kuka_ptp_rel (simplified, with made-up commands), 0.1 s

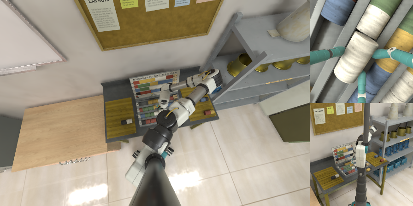R joints 74 108 -120 128 -117 52 -107, 145 -414 61, -2 2 -100, 70 -71 -3, 46, tips 0 -37 199, 22 14 198, -21 14 198. Torso joints 512. Base. Head -57 68. Camera 3 -61 1183, 21 -31 -93, -84 -55 0

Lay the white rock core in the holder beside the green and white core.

PTP_REL {A1 -0.12, A2 -0.79, A3 -0.43, A4 -0.46, A5 -0.38, A6 -0.53, A7 0.65}
GRIP(31.0)
